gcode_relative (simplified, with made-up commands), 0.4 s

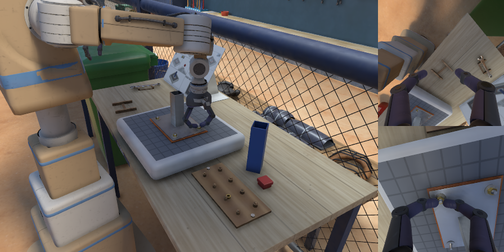R 428 -266 79, 0 0 -100, -93 37 0, 7, tips 0 -13 130, 0 11 131. L 293 311 251, 0 -1 -100, 84 55 0, 57, tips 0 37 146, 0 -36 146. Base. Camera -156 -947 599, 54 68 -50, 78 -62 -1

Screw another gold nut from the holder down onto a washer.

T1 G91 G1 X-0.1 Y-0.7 Z0.1 A0.0 B-0.1 C-11.3 S9.5
T1 M100 (thumb) 0.0 -7.6 3.2
T1 M100 (index) 0.0 9.1 3.9
